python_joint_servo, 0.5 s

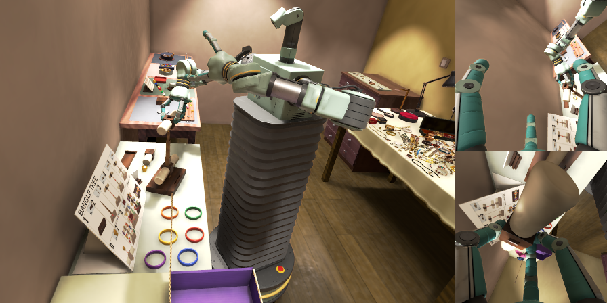R joints 53 49 -44 132 104 -105 -42, 452 -153 342, 34 41 -85, -80 59 -4, 27, tips 0 -53 146, 5 3 145, -6 3 145. L joints 120 61 -106 106 -9 55 154, 446 120 668, 1 -100 -7, -92 2 -40, 142, tips 0 82 147, 71 -41 147, -71 -41 147. Torso joints 480. Base. Camera 852 984 890, -45 -74 -49, -88 46 11
right.servo_j([0.932, 0.849, -0.773, 2.298, 1.813, -1.831, -0.734])
right.gripper.move(0.027)
right.move_thumb(0.000, -0.053, 0.146)
right.move_index(0.005, 0.003, 0.145)
right.move_middle(-0.006, 0.003, 0.145)
left.servo_j([2.098, 1.072, -1.857, 1.851, -0.163, 0.953, 2.688])
left.gripper.move(0.142)
left.move_thumb(0.000, 0.082, 0.147)
left.move_index(0.071, -0.041, 0.147)
left.move_middle(-0.071, -0.041, 0.147)
torso.move(0.480)
base.move(0.000, 0.000, 0.000)

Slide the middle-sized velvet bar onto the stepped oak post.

right.servo_j([0.784, 0.827, -0.730, 2.278, 1.687, -1.791, -0.826])
right.gripper.move(0.031)
right.move_thumb(0.000, -0.028, 0.142)
right.move_index(-0.019, -0.010, 0.126)
right.move_middle(0.018, -0.011, 0.126)
left.servo_j([2.099, 1.072, -1.857, 1.851, -0.163, 0.954, 2.689])
